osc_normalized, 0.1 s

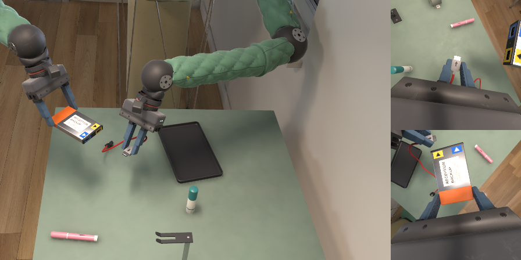R 761 -425 1031, 34 33 -88, 71 -71 0, 75. L 856 -251 980, 37 -36 -86, -70 -71 0, 21. Camera 1765 -380 1909, -70 23 -68, 21 97 12

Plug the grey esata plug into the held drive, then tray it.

[0.038, -0.017, 0.019, 0.005, -0.007, 0.074, -0.17, 0.001, -0.008, 0.041, -0.004, 0.012, -0.115, 1.00]
